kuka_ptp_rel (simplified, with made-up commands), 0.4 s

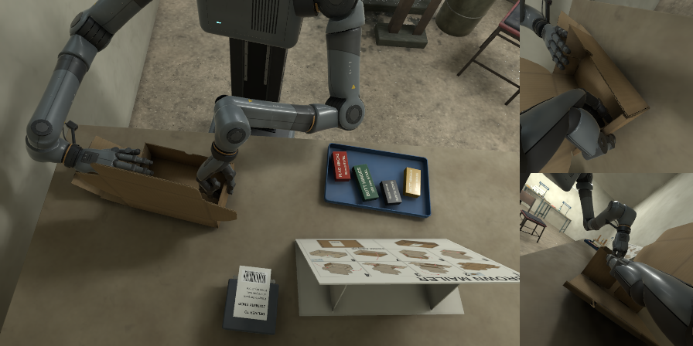R joints 24 51 -17 78 119 -85 -83, 524 -249 6, -4 47 -88, 0 88 47, 29, tips 58 103 74, 33 144 95, 6 153 101, -22 145 96. L joints 34 26 -47 113 27 -89 -26, 532 35 48, 37 43 -82, -21 90 38, 20, tips 16 -29 121, 25 -64 123, 6 -66 122, -14 -43 57. Torso joints 582. Base. Camera 869 169 921, -43 -5 -90, -21 98 5

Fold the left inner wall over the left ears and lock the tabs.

R: PTP_REL {A1 -0.10, A2 0.05, A3 0.04, A4 0.12, A5 0.03, A6 0.03, A7 -0.02}
R: GRIP(25.6)
L: PTP_REL {A1 -5.35, A2 2.57, A3 5.90, A4 4.18, A5 7.01, A6 8.19, A7 -5.46}
L: GRIP(22.1)
L: SET_middle({middle_x 0.0, middle_y -1.0, middle_z 0.6})
SET_base({forward 0.1, left 0.0, turn_left -0.07})
